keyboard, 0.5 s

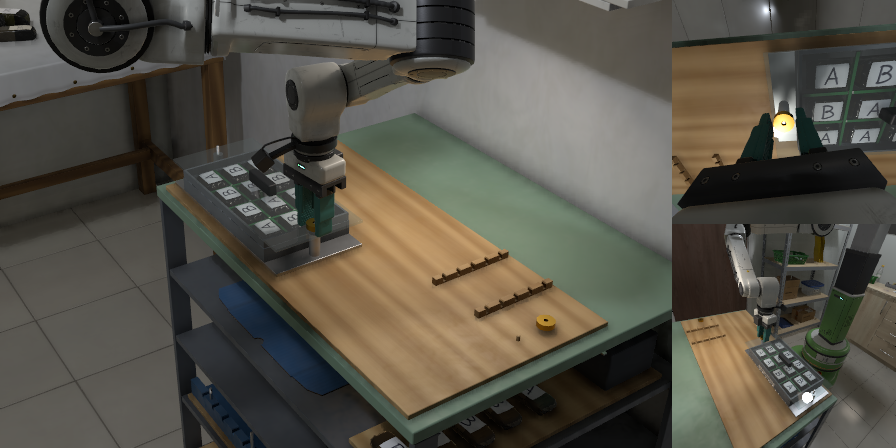R -27 794 1319, 0 100 0, -65 0 76, 33. Base. Camera 871, 0 52 86, 100 -1 0

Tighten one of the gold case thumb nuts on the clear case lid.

> x24
